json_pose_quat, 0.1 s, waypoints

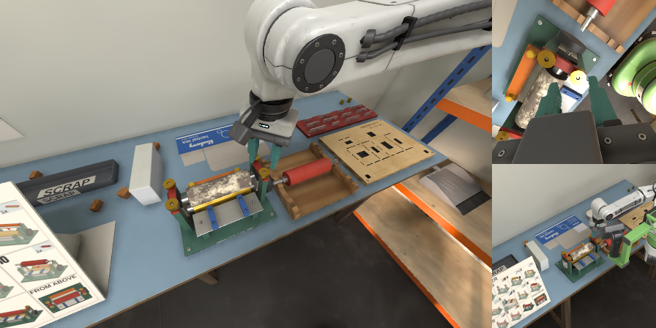R 722 19 201, 0 0 -100, -75 -67 0, 39. Base. Head -25 50. Camera 512 162 478, 58 -27 -76, -43 -91 0
{"arm": {"position": [0.722, 0.019, 0.201], "rotation": [0.002, 0.913, -0.408, 0.000], "gripper": 0.039}, "base": [0.000, 0.000, 0.000], "head": [-0.439, 0.870]}

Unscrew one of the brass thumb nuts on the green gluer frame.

{"arm": {"position": [0.718, 0.018, 0.188], "rotation": [0.001, 0.849, -0.529, 0.000]}, "base": [0.000, 0.001, 0.000], "head": [-0.434, 0.871]}
